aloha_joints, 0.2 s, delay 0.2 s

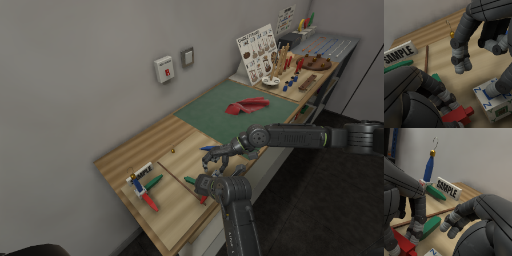R joints 46 19 -70 84 77 -34 -2, 483 110 905, -20 48 -85, 62 73 27, 31, tips 13 18 104, 20 61 105, 5 61 105, -8 34 56, -18 33 50. L joints -6 5 -17 123 -18 -81 57, 444 144 880, 18 -23 -96, -82 -58 -1, 10, tips 13 -25 104, 20 -47 105, 6 -48 106, -9 -36 47, -18 -35 43. Torso joints 791. Camera 151 293 1460, 70 -25 -67, -40 -91 -7
[-0.104, 0.083, -0.301, 2.144, -0.321, -1.406, 0.987, 0.13, 0.013, -0.025, 0.104, 0.020, -0.047, 0.105, 0.006, -0.048, 0.106, -0.009, -0.036, 0.047, -0.018, -0.035, 0.043, 0.809, 0.337, -1.218, 1.465, 1.346, -0.586, -0.027, 0.38, 0.013, 0.018, 0.104, 0.020, 0.061, 0.105, 0.005, 0.061, 0.105, -0.008, 0.034, 0.056, -0.018, 0.033, 0.050, 0.791]

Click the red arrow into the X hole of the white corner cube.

[-0.081, -0.056, -0.267, 2.097, -0.414, -1.411, 0.827, 0.00, 0.016, -0.047, 0.096, 0.018, -0.035, 0.100, 0.005, -0.039, 0.101, -0.009, -0.036, 0.047, -0.018, -0.035, 0.043, 0.797, 0.331, -1.221, 1.453, 1.346, -0.571, -0.043, 0.45, 0.008, 0.011, 0.105, 0.020, 0.061, 0.105, 0.005, 0.060, 0.106, -0.009, 0.034, 0.055, -0.018, 0.033, 0.050, 0.791]
